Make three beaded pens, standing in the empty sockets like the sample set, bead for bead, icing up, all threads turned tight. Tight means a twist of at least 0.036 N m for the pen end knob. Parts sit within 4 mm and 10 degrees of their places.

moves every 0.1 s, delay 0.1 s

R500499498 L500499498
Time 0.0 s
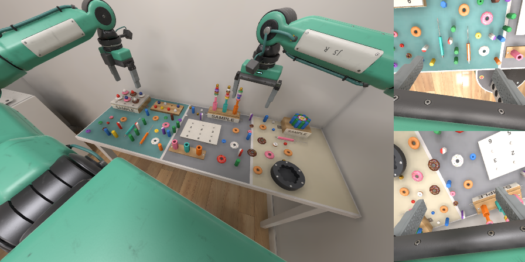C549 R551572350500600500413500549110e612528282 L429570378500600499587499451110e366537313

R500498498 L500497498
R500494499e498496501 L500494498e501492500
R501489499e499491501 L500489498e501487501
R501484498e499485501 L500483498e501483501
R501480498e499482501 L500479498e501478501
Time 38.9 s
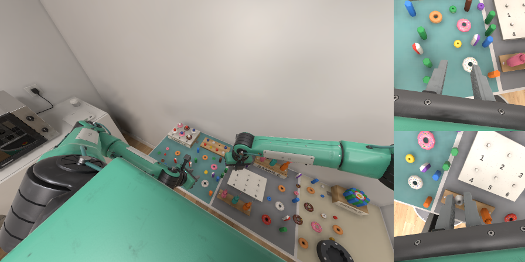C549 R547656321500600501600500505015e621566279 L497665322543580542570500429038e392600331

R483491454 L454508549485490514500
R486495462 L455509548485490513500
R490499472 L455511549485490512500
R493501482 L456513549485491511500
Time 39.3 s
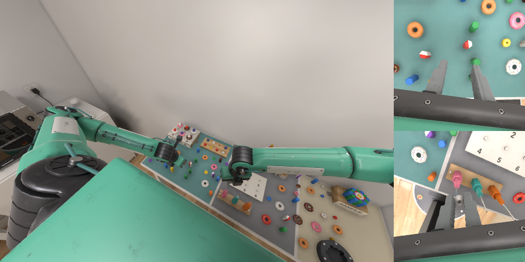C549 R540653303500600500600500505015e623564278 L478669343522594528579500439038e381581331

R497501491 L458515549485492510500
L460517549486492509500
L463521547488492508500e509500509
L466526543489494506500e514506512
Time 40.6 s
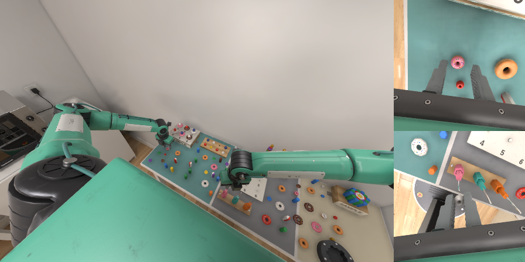C549 R539653300500600500600500505015e623565278 L449692378500600500589500454038e387581336

hold
L501498498
hold
hold
L500498499
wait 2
R500500501
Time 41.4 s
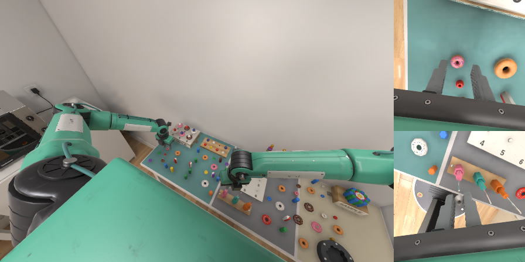C549 R539653300500600500600500505015e623565278 L449692378500600500589500454038e387581336

R500502503
R500502504
R501503503
R501504501
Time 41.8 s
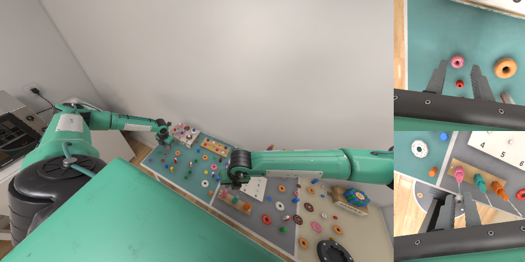C549 R539654302500600500600500505015e622566278 L449692378500600500589500454038e387581336

R501505499
R500505498
R500505498
hold
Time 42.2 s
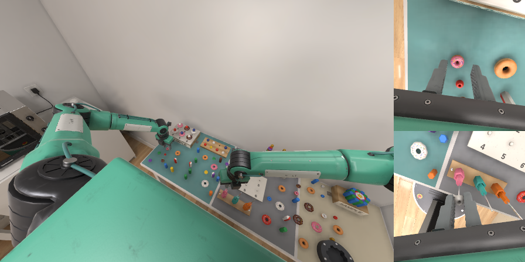C549 R539656302500600500600500505015e622567279 L449692378500600500589500454038e387581336

R500501499
hold
hold
R500507498
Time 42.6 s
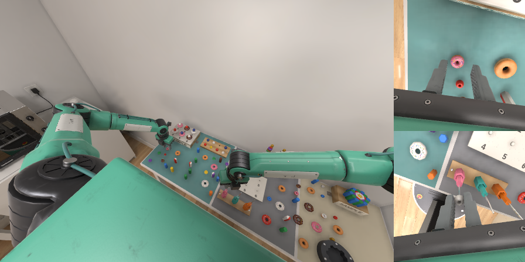C549 R539657302500600500600500505015e622568279 L449692378500600500589500454038e387581336

R501516498 L500500499
R501523499e496513501 L499504501
R501525499e495514501 L499509502
R500523498e495513501 L499510501
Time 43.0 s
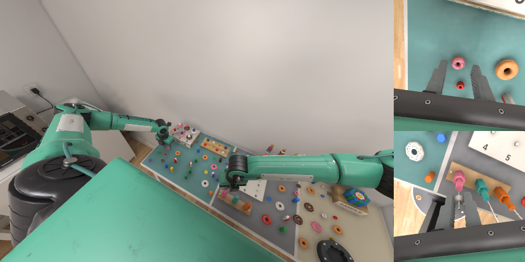C549 R539664302500600500600500505015e621571279 L449693379500600500589500454038e387582336

R500518499 L499509500
R500512499 L500506499
R501507498501500500512 L501504498500500500478
hold
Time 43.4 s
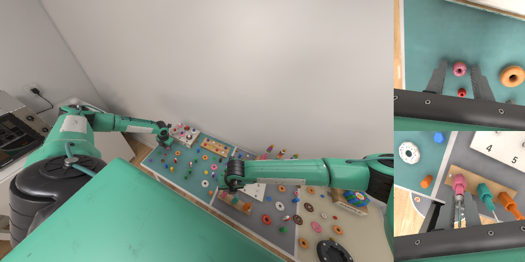C549 R539672302500600500600500505015e619576279 L449697379500600500589500454030e389584336

hold
R500500499 L500499499
hold
L500499499500500500491
hold
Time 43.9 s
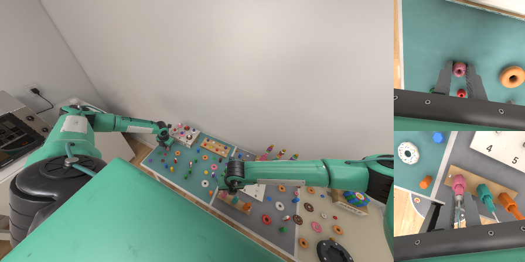C549 R539672302500600500600500505018e619577279 L449698379500600500589500454022e389584336

hold
R500497499 L500497499
R500489499 L501489499
R501478499 L503479497
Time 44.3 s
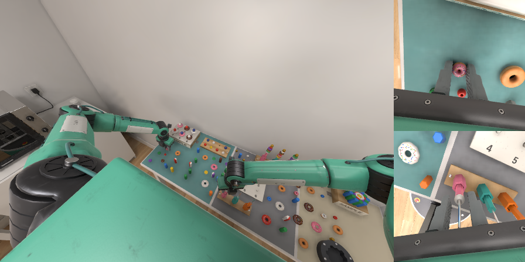C549 R539671302500600500600500505027e619577279 L449697379500600500589499454022e389584336

R503464498 L510466491
R509454498 L519457483
R530460498500498500500e525466483 L530455475
R551474498499495500500 L539460468
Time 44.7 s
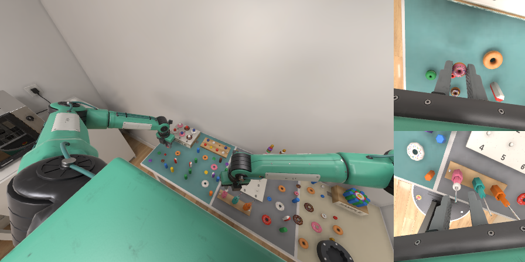C549 R542656302500600501600500506027e623569277 L454683375501600500589499454022e385579335

R564488499499493500500 L545466465e511498510
R567496499500491500503 L547470463e517502513
R567500499500490500500 L548474462500500500500e522507515
R566502499500489500500 L549477460e527510517
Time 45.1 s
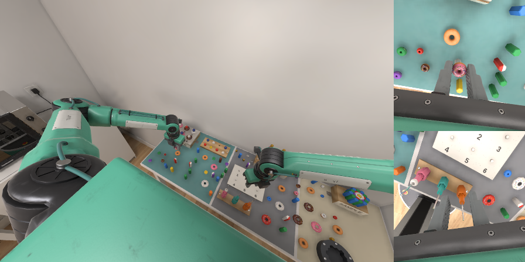C549 R567652302500600500599500517030e638559262 L472669361500600500589500454022e388578338

R565505498500489500500 L549480460e534513519
R565507498500488499500 L550481460e538513520
R566509498500487499500 L551483459
R566510499500487500500 L551485459
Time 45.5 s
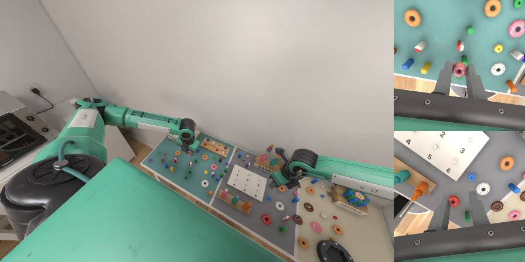C549 R594654302500600500594500533030e649555244 L493661345500600500589500454022e400582345

R565512499501487500500 L551487460
R565513499501487499500e509503475 L551487459
R564514499500487499500e506504481 L551488459e562515512
R564515499500487500500e504507486 L551489459e565513509
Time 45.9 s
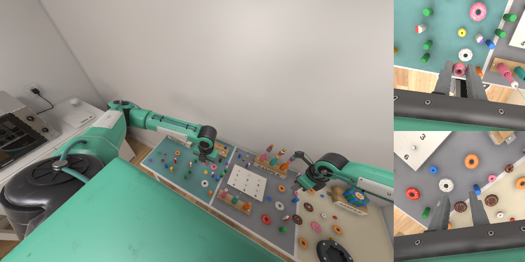C549 R621660302500600500587500549030e654556231 L514656329500600500589500454022e421590352

R563518499500488500500e503510490 L551491459e567514504
R562520499501488499500 L551492459e567514498
R560523499501489499500 L551493459e568512493
R558526499500490499500 L550494460e566511489
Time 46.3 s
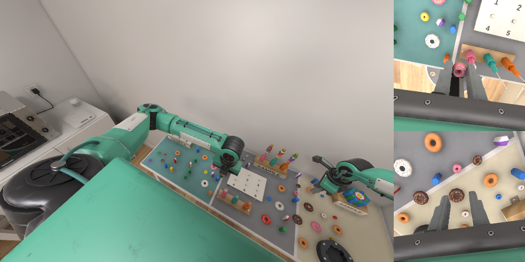C549 R647668302499600500577500564030e655560225 L535652312500600500589500454022e449596354

R555530500500490499500 L550496460e565510484
R550533500500492500500 L548498462e560508481
R538534500500494500500 L541501466e551507480
R525533500 L532503472e539506482
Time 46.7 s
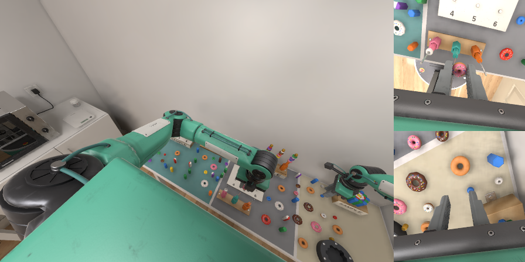C549 R670681302499600500569501572030e653569228 L556651296499600500589501454022e476599349

R511525501501498499500 L521505481
R503517501 L512506489
R499508501 L504504495
R498502500
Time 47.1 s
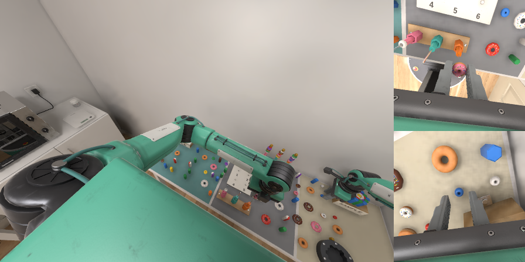C549 R675691302499600500567500574030e650578233 L565653290500600500589500454022e488602343

hold
hold
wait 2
R497497500 L497500501
hold
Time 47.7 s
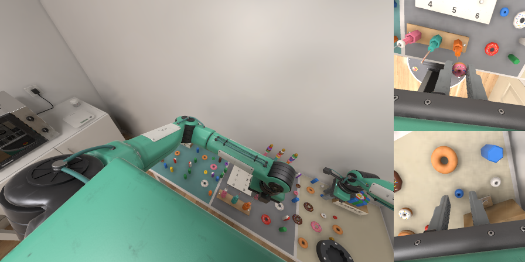C549 R675692302499600500567500574030e650578233 L565654290500600500589500454022e488602342

R498498500
hold
L499499499500499500500
hold
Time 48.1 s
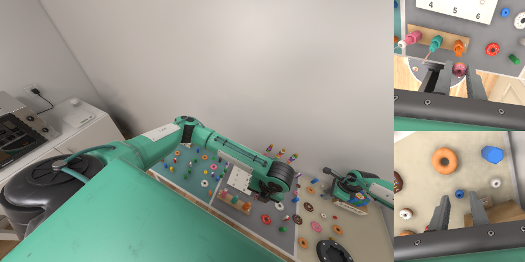C549 R675692302499600500567500574030e650578233 L564654290500600500589500454022e488602342

L498500498
L497501496
L496501494
L497502495
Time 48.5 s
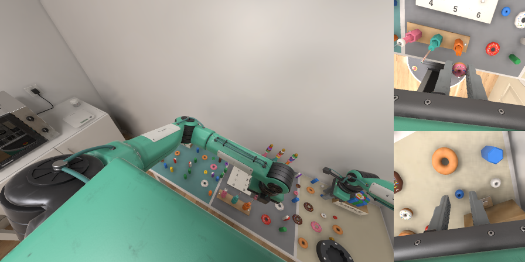C549 R675692302499600500567500574030e650578233 L564654289500600500589500455022e488602342

L498504498
L499505500
L498505500
L498505499
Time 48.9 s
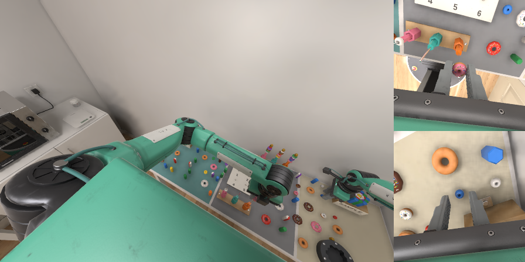C549 R675692302499600500567500574030e650578233 L564656288500600500589500455022e488603342

L498503499
L499501499
hold
hold
L498507500
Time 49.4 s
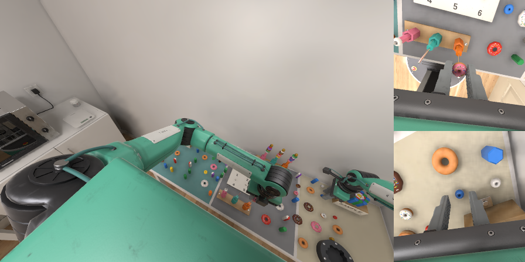C549 R675692302499600500567500574030e650578233 L564657288500600500589500455022e487604341

L498516500
R499503500500500499500 L498523500500501499500
R499508500 L498525500
R498511499 L498523499
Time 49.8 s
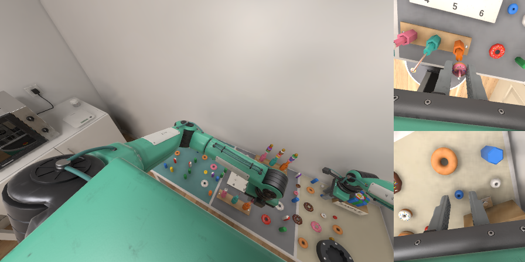C549 R675693302500600500567500574030e650579234 L563666288500600500589500454022e486608340

R498509499 L498518499e499504497
R499505499 L498512499
R499502500500500500479 L498507500500500500512
R498501499 L498504499
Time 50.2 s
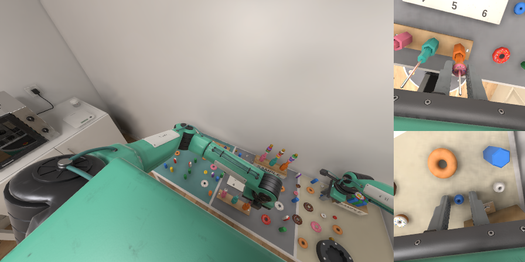C549 R675697302500600500567500574029e649582235 L563672288501600500589499454023e485610339

hold
hold
R498498499 L499497500
R498489499500500500493 L499491500
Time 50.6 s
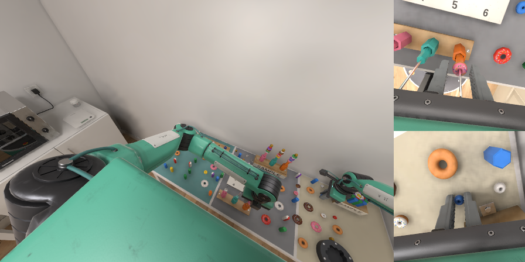C549 R675697302500600500567500574015e649582235 L563673288500600500589500454034e485610338

R496477499 L499482500
R488462498 L498470499
R476453496 L498462502500501500500
R462451494 L497470519500503500500
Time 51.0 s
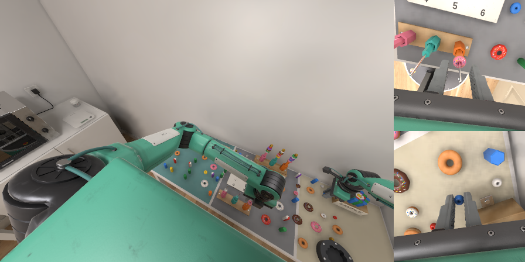C549 R672686302500600501567500574015e651576231 L563664288500600500589500454034e485608340

R450456492 L495486537500506500500
R442463492499500500500e505473489 L483498546500510500500e471484521
R438468492 L471503544500513500503e462484522
R436472491 L462506540501515500500
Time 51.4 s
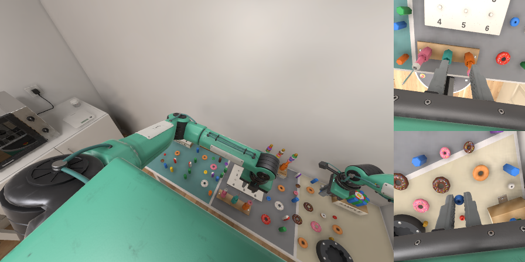C549 R651670299501600500567499574015e655562223 L559659302500600500583500445035e479601347

R435476490 L459509536500517500500
R434480489 L458511533500518500500
R433482490 L458513532500518500500
R432484491e495494520 L458516531501518500500e456489508
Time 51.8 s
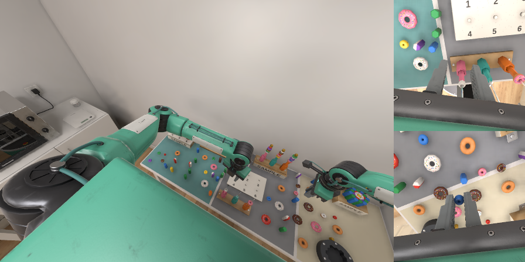C549 R626660295501600500567499574015e656556222 L543663317501600500567499426037e460597353

R432486491e494495526 L458519530501518500500e457489505
R432488491e492499531 L459523528500517500500e460493501
R432490490e489502535 L461528525500516501500e463497498
R433492490e486505539 L465533521500515501500e471502496
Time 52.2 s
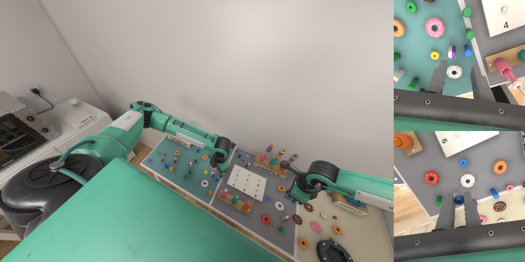C549 R598655291501600500567500574015e654554231 L526672329501600500547499412037e441593355

R436493490e483507542 L471535518500513500500e478504495
R443495491e482508540 L479535513500509500500e487507495
R453497493e482508535 L488531507501505500500e496510495
R467500494 L495523502501503500500e502509497
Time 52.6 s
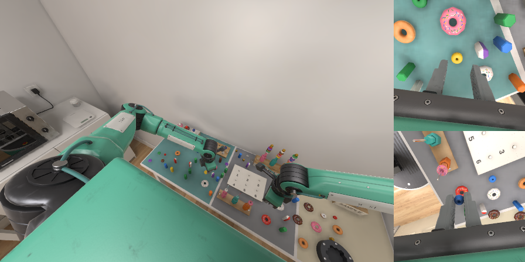C549 R573652288501600500567500574015e648557247 L516687336500600499532499405037e431594353

R479501496 L498515500
R490501497 L500507499
hold
L500499499
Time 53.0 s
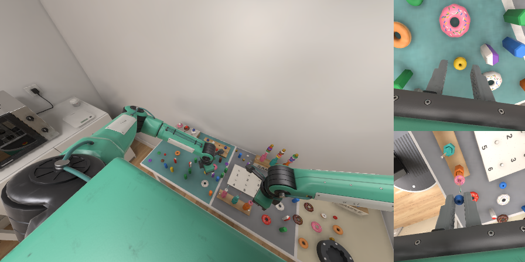C549 R565653287500600500567500574015e643559255 L515692336500600500530500405037e432597352

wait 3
R500500499 L501499499
R501501499
hold
hold
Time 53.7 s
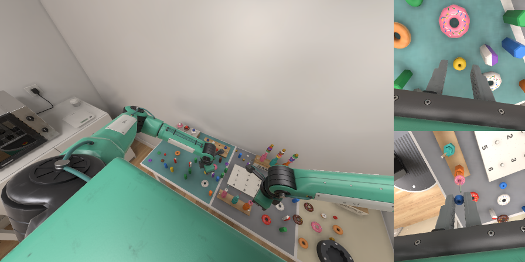C549 R566653287500600500567500574015e643559255 L515692336500600500530500405037e432597352

hold
hold
R499501501 L500499499
R498503503
R498505502
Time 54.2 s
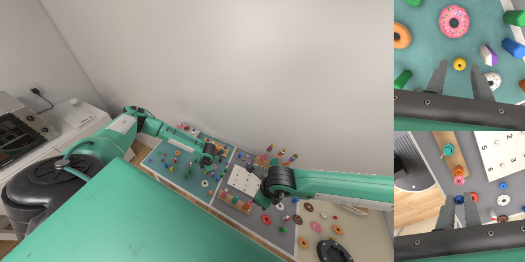C549 R566654287500600500567500574015e643559255 L515692336500600500530500405037e432597352

R499505500
R500505499
R500505499
R499505498
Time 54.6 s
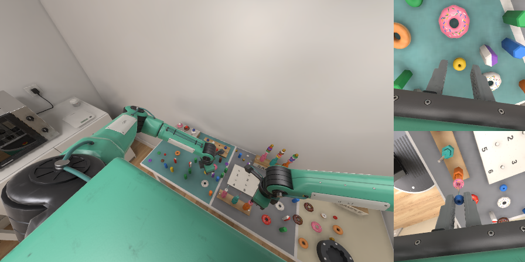C549 R565656288500600500567500574015e642561256 L515692336500600500530500405037e432597352

hold
R500500499
hold
hold
R499506499
